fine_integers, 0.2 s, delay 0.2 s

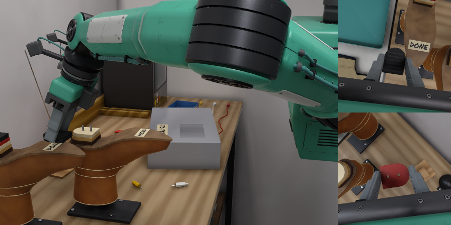R 746 18 1065, 28 37 -89, 80 -59 0, 53. L 607 331 1096, 41 -1 -91, -2 -100 0, 40. Base. Camera 223 1058 1391, 20 -93 -31, -98 -21 0
74599,1841,106459,-25540,-12879,-6268,5331,60738,33133,109627,30625,-313,6618,3961,0,0,0

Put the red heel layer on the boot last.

70117,6298,108172,-22912,-16204,-5628,4772,60740,33119,109639,30632,-317,6623,2984,-1,-10,1
